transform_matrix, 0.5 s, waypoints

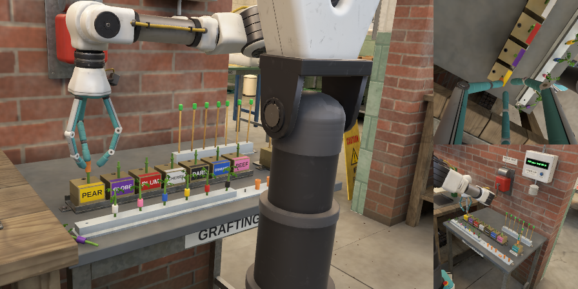R 430 209 113, 4 2 -100, -99 -12 -4, 23, tips 0 -14 196, 18 10 200, -17 10 199. Camera -446 414 401, 83 -49 -27, -50 -86 5
matrix: 0.116 -0.993 0.037 0.430 -0.993 -0.115 0.018 0.209 -0.014 -0.039 -0.999 0.113; gripper: 0.023; thumb: 0.000 -0.014 0.196; index: 0.018 0.010 0.200; middle: -0.017 0.010 0.199

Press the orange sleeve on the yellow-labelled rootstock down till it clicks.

matrix: 0.118 -0.993 -0.002 0.423 -0.993 -0.118 0.000 0.207 0.000 0.002 -1.000 0.104; gripper: 0.032; thumb: 0.000 -0.027 0.203; index: 0.017 0.010 0.200
